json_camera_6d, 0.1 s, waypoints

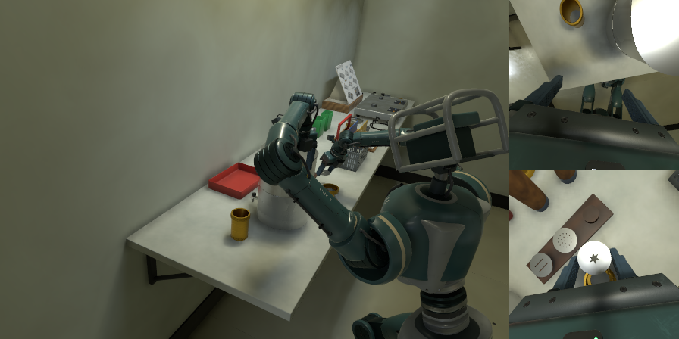R 315 8 1636, -29 63 72, 84 -18 50, 57. L 123 0 1114, -6 90 44, 80 -21 56, 110. Base. Camera 1574, 6 -90 -44
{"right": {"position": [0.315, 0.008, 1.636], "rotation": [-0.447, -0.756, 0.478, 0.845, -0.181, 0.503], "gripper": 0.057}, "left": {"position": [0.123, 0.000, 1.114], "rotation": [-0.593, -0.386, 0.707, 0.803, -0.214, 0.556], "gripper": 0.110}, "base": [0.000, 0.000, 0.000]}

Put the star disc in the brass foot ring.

{"right": {"position": [0.341, 0.031, 1.594], "rotation": [-0.438, -0.752, 0.492, 0.855, -0.180, 0.486], "gripper": 0.045}, "left": {"position": [0.123, 0.000, 1.114], "rotation": [-0.593, -0.387, 0.707, 0.803, -0.214, 0.556], "gripper": 0.110}, "base": [0.000, 0.000, 0.000]}
